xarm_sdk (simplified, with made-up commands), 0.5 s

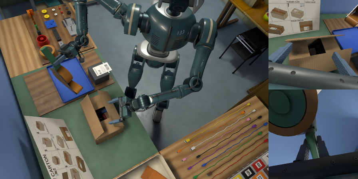R 387 -567 362, 90 -44 0, 37 75 55, 22. L 542 -230 221, 18 -77 -61, -97 -23 0, 110. Base. Camera 967 -142 1268, -49 1 -87, -16 98 11
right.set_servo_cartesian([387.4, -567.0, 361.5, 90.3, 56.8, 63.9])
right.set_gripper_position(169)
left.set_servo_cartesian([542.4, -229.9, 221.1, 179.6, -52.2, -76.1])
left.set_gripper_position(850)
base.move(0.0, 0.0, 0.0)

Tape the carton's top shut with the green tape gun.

right.set_servo_cartesian([387.2, -566.9, 362.7, 90.0, 56.6, 63.6])
right.set_gripper_position(0)
left.set_servo_cartesian([542.2, -229.7, 221.3, 179.7, -52.2, -76.2])
base.move(58.7, 80.3, -10.0)
